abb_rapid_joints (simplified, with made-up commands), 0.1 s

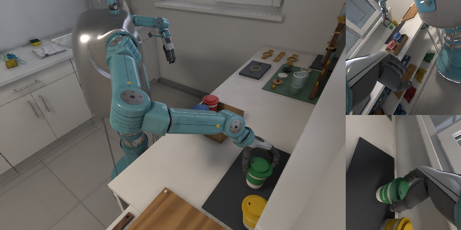R joints 117 100 -130 96 63 -35 9, 406 -617 139, 0 -26 -97, 100 -3 1, 78, tips 16 2 125, 21 95 126, 4 94 125. L joints 22 76 -29 129 95 -60 -41, 327 248 164, 0 0 -100, -18 98 0, 29, tips 15 -25 124, 21 -69 125, 4 -69 125. Torso joints 330. Base. Camera 53 -985 743, 16 76 -63, 96 -27 -7
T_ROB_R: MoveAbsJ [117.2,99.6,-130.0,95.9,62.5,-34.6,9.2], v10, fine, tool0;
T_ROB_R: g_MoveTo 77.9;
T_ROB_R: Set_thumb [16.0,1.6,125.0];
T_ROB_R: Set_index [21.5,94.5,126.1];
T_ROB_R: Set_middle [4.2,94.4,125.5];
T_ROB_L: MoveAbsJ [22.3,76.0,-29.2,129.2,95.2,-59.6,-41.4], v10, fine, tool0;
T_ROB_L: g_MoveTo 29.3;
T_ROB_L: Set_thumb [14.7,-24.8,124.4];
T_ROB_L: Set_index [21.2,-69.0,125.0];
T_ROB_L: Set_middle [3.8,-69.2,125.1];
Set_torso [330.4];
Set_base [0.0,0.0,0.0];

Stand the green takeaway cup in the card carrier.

T_ROB_R: MoveAbsJ [111.7,101.1,-121.9,107.6,54.6,-41.7,19.9], v500, fine, tool0;
T_ROB_R: g_MoveTo 63.2;
T_ROB_R: Set_thumb [16.1,11.5,125.7];
T_ROB_R: Set_index [21.0,88.9,126.8];
T_ROB_R: Set_middle [4.4,90.7,125.4];
T_ROB_L: MoveAbsJ [22.5,76.2,-28.9,129.4,95.5,-59.7,-41.3], v20, fine, tool0;
T_ROB_L: g_MoveTo 29.6;
T_ROB_L: Set_thumb [14.9,-24.6,124.4];
T_ROB_L: Set_index [21.3,-69.0,125.0];
T_ROB_L: Set_middle [3.8,-69.1,125.1];
Set_torso [327.9];
Set_base [0.1,-0.1,0.0];
